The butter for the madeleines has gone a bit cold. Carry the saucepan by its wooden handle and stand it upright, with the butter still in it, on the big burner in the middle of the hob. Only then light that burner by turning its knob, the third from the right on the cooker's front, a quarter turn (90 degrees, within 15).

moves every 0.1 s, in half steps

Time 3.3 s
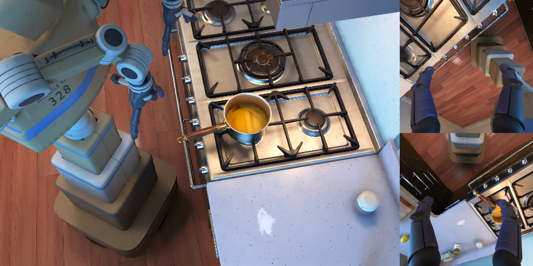C563 R461757400500600500546500589126t500426646i500574647e407679375 L478770480500600500454500411126t500575646i500426647e458676527

R496498498 L496498498t500499500i500501500
L498498499499498502500t500488500i500512500
R496498500 L497500501495492504500i500512500e513518514
L498504504490484511500t500489500i500511500e522536535
L503508506486476518500t500493500i500511500
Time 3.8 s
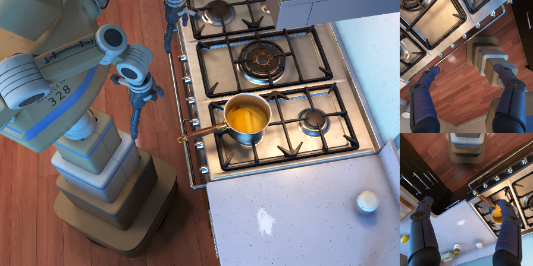C563 R461757400500600500546500589126t500426646i500574647e407679375 L478771480494600494461493408105t500561646i500439647e460679531

L505512512482466522500t500494500i500511500
L508516515474456523500t500495500i500511500
L508520515473450522500t500494500i500504500
L507524513471448521500t500493500i500504500e495608586
L505530503471446521500t500492500i500504500e494620576
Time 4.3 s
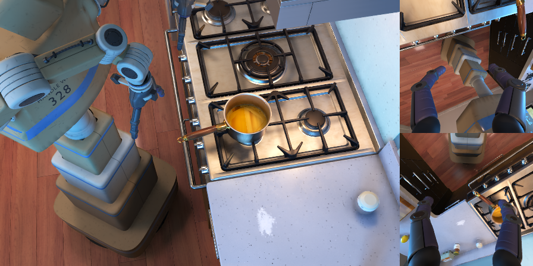C563 R461757400500600500546500589126t500426646i500574647e407679375 L481777483482592465506465406083t500551646i500451647e461700551

L503534490474444520500t500499500i500508500
L503534477479444523500t500487500i500527497
L502534467484442526500t500499500i500500499
L504530462489444528500t500496500i500502500
L505528460489446530500t500504500i500487501e502566501
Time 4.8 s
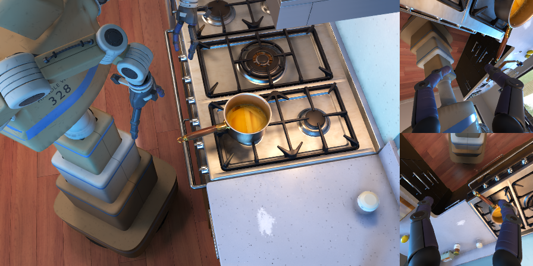C563 R461757400500600500546500589126t500426646i500574647e407679375 L483786475487580442560460431067t500544647i500461646e461731560

L504528459487448534500t500502499e496570498
L504528454481448535500e490580497
L505524453478450538500e486584493
L505524453477452540500
L505524453474454541500
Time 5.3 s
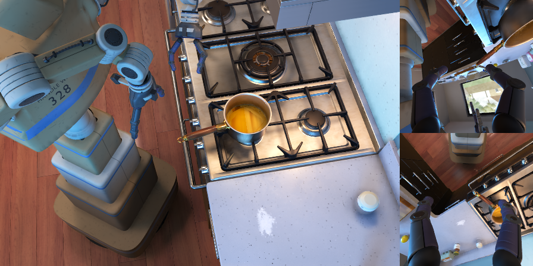C563 R461757400500600500546500589126t500426646i500574647e407679375 L485794463492564423594479473076t500547646i500454647e458751559

L505524453472456540500
L504524454472456540500
L504522454471458541500
L502522454471460541500
L502524454470460543500
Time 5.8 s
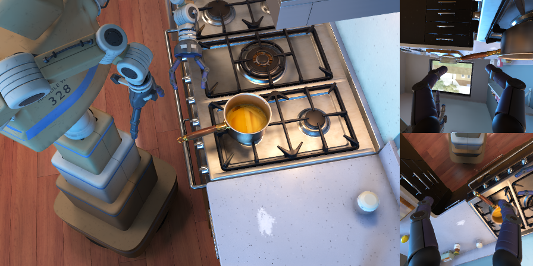C563 R461757400500600500546500589126t500426646i500574647e407679375 L487799451502542409599512508076t500547646i500454647e447773553

L502524454470462543500
L504524454472464544500
L506524451471464546500
L505526448468464547500
L505526444468464547500
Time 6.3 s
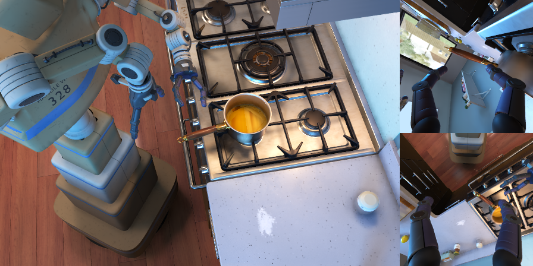C563 R461757400500600500546500589126t500426646i500574647e407679375 L490807437523519405574561530076t500547646i500454647e432791540

L507524440469466545500
L509518441472472540500
L508512446476478533500
L506506454482482525500
L505502469487488516500
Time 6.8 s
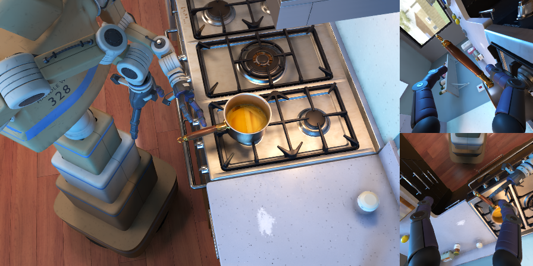C563 R461757400500600500546500589126t500426646i500574647e407679375 L493811423539508408544586526076t500547646i500454647e421801521

L502498483494494508500
L499498493
L498496499500498500500
hold
Lt500498501i500501500
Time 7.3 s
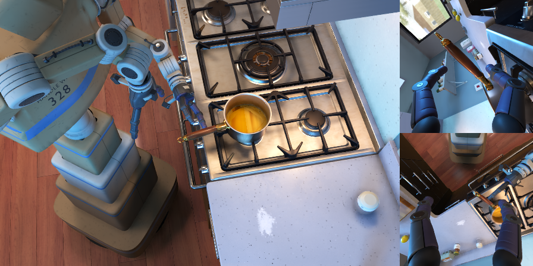C563 R461757400500600500546500589126t500426646i500574647e407679375 L494811422541507409542587525076t500547646i500454647e420802518

L499498493t500494501i500504500
L504498484t500495500
L512498468t500496500i500505500
L519500451t500496500i500505500
L525500436t500495500i500505500
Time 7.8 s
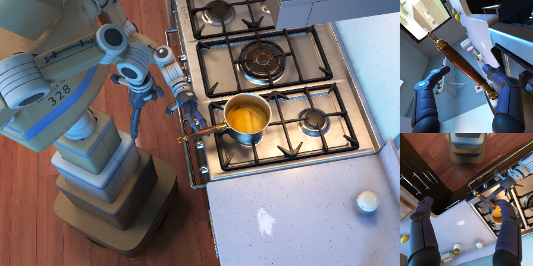C563 R461757400500600500546500589126t500426646i500574647e407679375 L498812413541507409542587525063t500539646i500460647e423803512

L529500427t500495500i500505500
L524500438503500495500t500495500i500505500
L513500462506502485500t500495500i500505500
L504498484509502478500t500495500i500505500
L499496497512502477500t500494500i500505500
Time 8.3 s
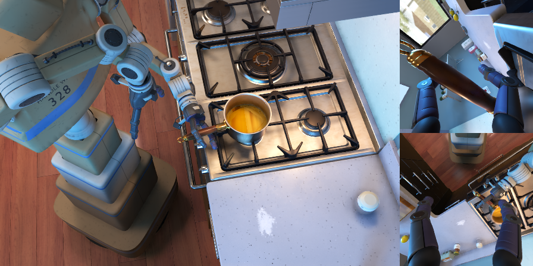C563 R461757400500600500546500589126t500426646i500574647e407679375 L503812402541506409552581529048t500531646i500467647e431804503

L496498500512502477500t500494500i500506500
L496498498510502476500t500494500i500506500
L498498499509500478500t500494500i500506500
L497498501509500480500t500494500i500506500
L496496500507502486500t500494500i500506500
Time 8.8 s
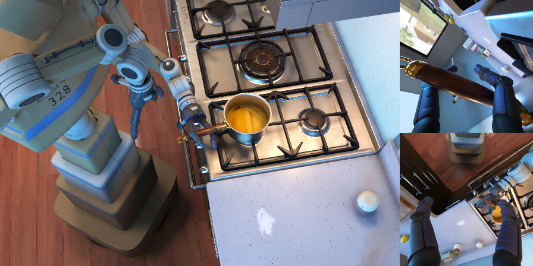C563 R461757400500600500546500589126t500426646i500574647e407679375 L503812402541506409567566535030t500522646i500475647e433804504

L498496499506502489500t500494500i500506500
L498496499t500494500i500506500
Lt500494500i500506500
Lt500494500i500506500
Lt500494500i500506500
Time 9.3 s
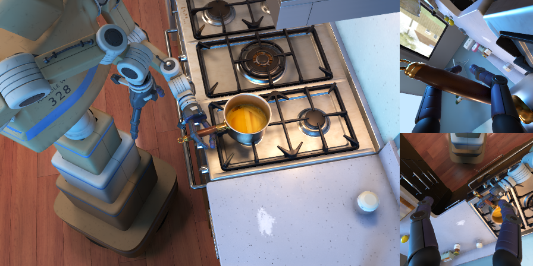C563 R461757400500600500546500589126t500426646i500574647e407679375 L503812402541506409569563535012t500513647i500484647e433803505

Lt500494500i500506500
L496492498t500494499i500506499
L496488498t500493499i500506499
L496480500i500506499e497502494
L497472501e498502495
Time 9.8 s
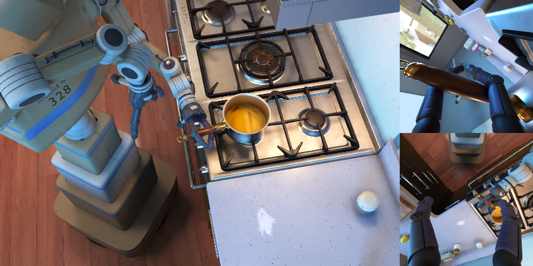C563 R461757400500600500546500589126t500426646i500574647e407679375 L503810402541506409568564535004t500509647i500488647e433804504

L498466499e503500499
L496466498i500506499
L498468499504500493500
L497474501i500504499
L497484501506500494500t500485493i500521490
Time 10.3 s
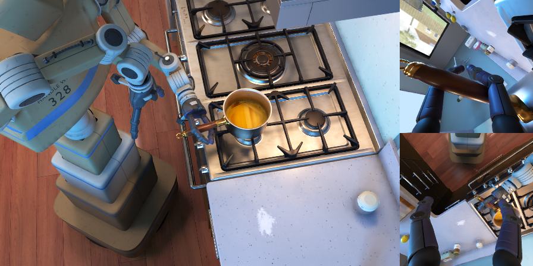C563 R461757400500600500546500589126t500426646i500574647e407679375 L502804402541506409569564535002t500508647i500489647e433804505

Lt500474484i500537476
Lt500468477i500543465
Lt500470479i500541468
Lt500471480
Li500540469
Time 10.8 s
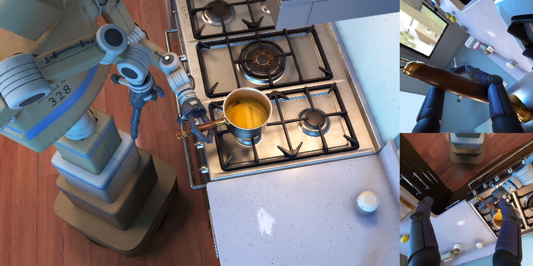C563 R461757400500600500546500589126t500426646i500574647e407679375 L503804402541506409569564535000t500503644i500494644e433804505

L496494498
L495492497506500494500
hold
hold
L497496501
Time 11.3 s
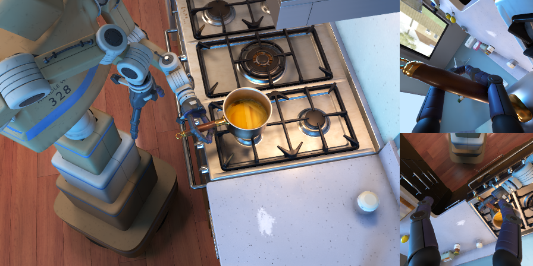C563 R461757400500600500546500589126t500426646i500574647e407679375 L502803402541507409569563536000t500503644i500494644e433804505

L501494507
L508492515
L516492525503498495500
L524492535502494496500
L532492546504490497500
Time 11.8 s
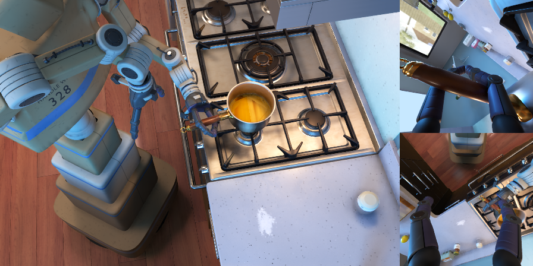C563 R461757400500600500546500589126t500426646i500574647e407679375 L507803409543506410568563537000t500503644i500494644e434803508

L540490557505486496500
L545492565505482496500
L552490573503476495500
L556492577503472495500
L555494579504470497500
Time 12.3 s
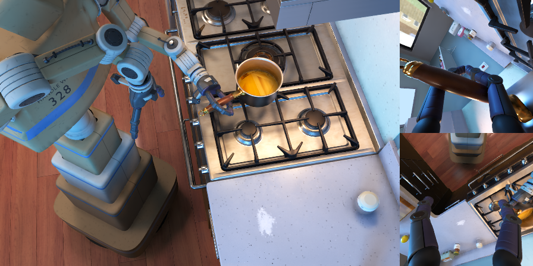C563 R461757400500600500546500589126t500426646i500574647e407679375 L522802428560506420559563550000t500503644i500494644e433802515

L555494579504468497500
L555494576504468497500
L555496576505466496500
L555500576504464497500e490506481
L553504571504466497500
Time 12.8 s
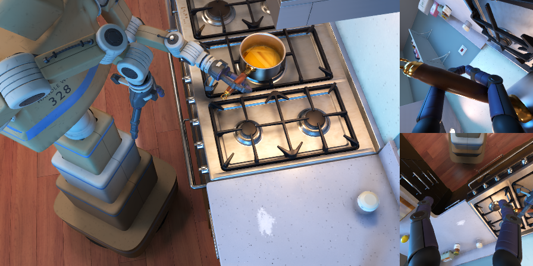C563 R461757400500600500546500589126t500426646i500574647e407679375 L538802450581506442541564565000t500503644i500494644e430803515

L552508568505468498500
L542516558505480498500
L532524546505490498500
L520530531
L507530513
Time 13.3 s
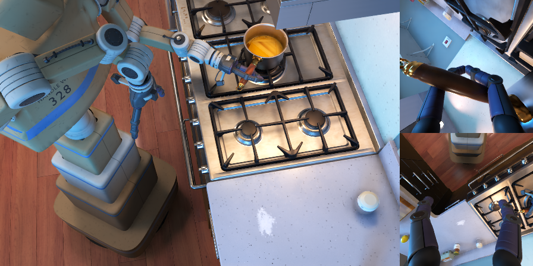C563 R461757400500600500546500589126t500426646i500574647e407679375 L547808462588506453533564570000t500503644i500494644e432802514

L498526504
L496516498
L496506498
hold
hold
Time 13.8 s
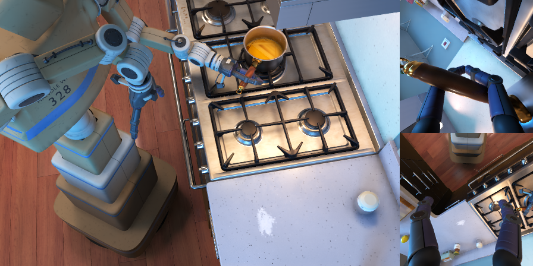C563 R461757400500600500546500589126t500426646i500574647e407679375 L547813463588506453533563570000t500503644i500494644e432803514

L496496498504500500500
L496496498
hold
L496498500499500502500t500472481i500540470
L497498501495500504500t500485490i500526483
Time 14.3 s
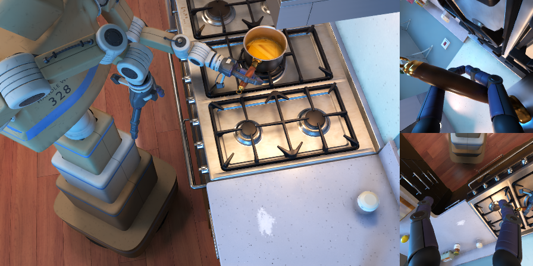C563 R461757400500600500546500589126t500426646i500574647e407679375 L547813463588507453532565569000t500503644i500494644e432803514

L498498499492500507500t500513501i500495499
L498498499484498509500t500532502i500471502
L498498499475496514500i500465503
L496496498471496516500t500523501i500470502
L496496498469498515500i500487500
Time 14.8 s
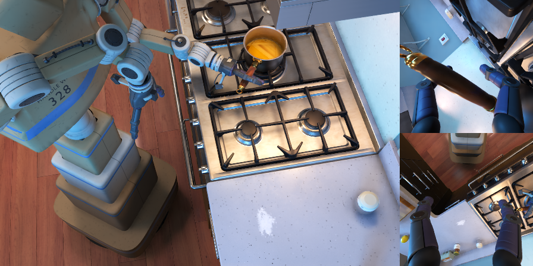C563 R461757400500600500546500589126t500426646i500574647e407679375 L547813462588508453522580555058t500537646i500462646e431803512

L497496501475498514500i500497500
L496496500481498510500
L486494504490500506500
L477494510
L460492515
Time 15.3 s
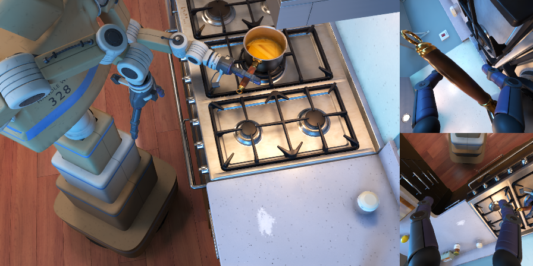C563 R461757400500600500546500589126t500426646i500574647e407679375 L545813464588508453516588545061t500539646i500461646e429803511

L443488513
L428480496498500504500
L418472475497500510500
L422472459498502517500
L432474448499504524500e463500476
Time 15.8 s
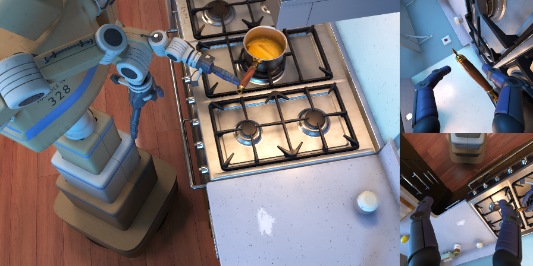C563 R461757400500600500546500589126t500426646i500574647e407679375 L526808459586516452508590544061t500539646i500461647e413803512

L445480446498506529500e482502475
L450484444498508530500
L451488442500508530500
L446494440502510530500
L437502435506512532500
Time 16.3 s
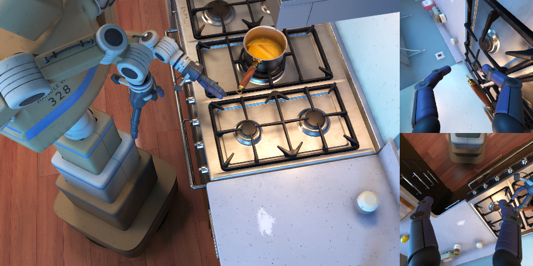C563 R461757400500600500546500589126t500426646i500574647e407679375 L512806444575539446485589544061t500539646i500461647e411804506

L433512435510514532500
L429528442514516530500
L428544453519516528500
L431558468524516524500
L435566481526516519500e487498500
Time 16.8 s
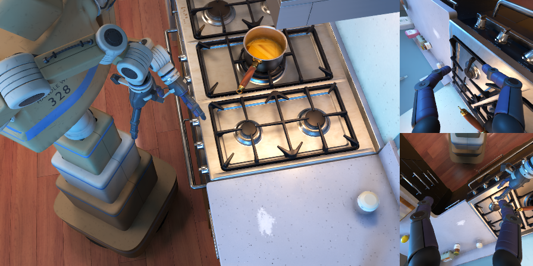C563 R461757400500600500546500589126t500426646i500574647e407679375 L494818432555564446472574561061t500539646i500461647e411804501

L448566495525514513500e498498521
L459562505522510509500
L467558514521508507500
L475556518522508505500
L478554520523506503500
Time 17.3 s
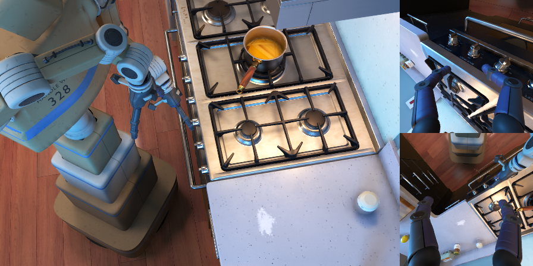C563 R461757400500600500546500589126t500426646i500574647e407679375 L484836435545578457473558577061t500539646i500461647e416804511

L482552522526506502500
L485548524526504502500
L487548525527504501500
L491544525528502499500
L494542524528502499500
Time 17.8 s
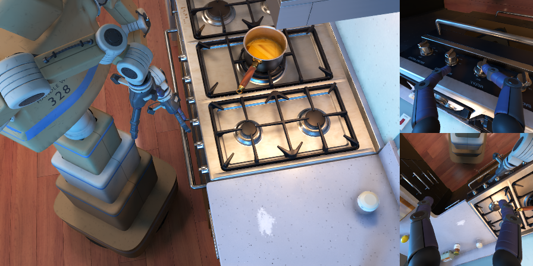C563 R461757400500600500546500589126t500426646i500574647e407679375 L482849443544586476476538589061t500539646i500461647e437800520

L500542525528500499500
L504542527528500499500
L512536524523500499500
L517526518514500499500
L515516510507500499500
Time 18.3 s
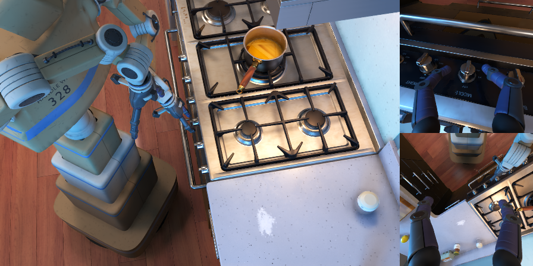C563 R461757400500600500546500589126t500426646i500574647e407679375 L486859449545589492476520595061t500539646i500461647e446798516

L511506506
L510502503
L509500500
L504498500
hold
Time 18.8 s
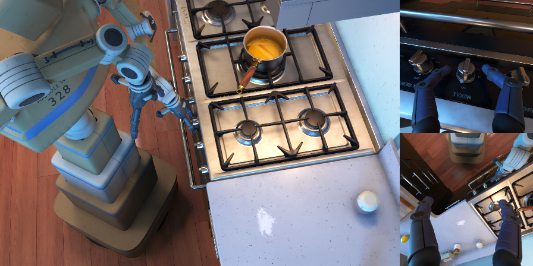C563 R461757400500600500546500589126t500426646i500574647e407679375 L489861450545589493476520595061t500539646i500461647e443799516

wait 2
L498496499t500495500i500505500
L503496499501500498500
L503498499t500495500i500505500
L503498499t500495500i500505500
L501496498t500495500i500505500
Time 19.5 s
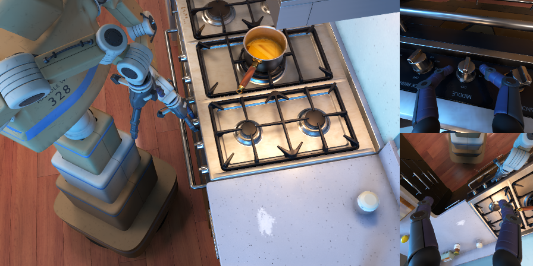C563 R461757400500600500546500589126t500426646i500574647e407679375 L490861450546589493476520595050t500533646i500467647e443799516

Lt500495500i500505500
Lt500495500i500505500
Lt500495500i500505500
Lt500495500i500505500
Lt500495500i500505500
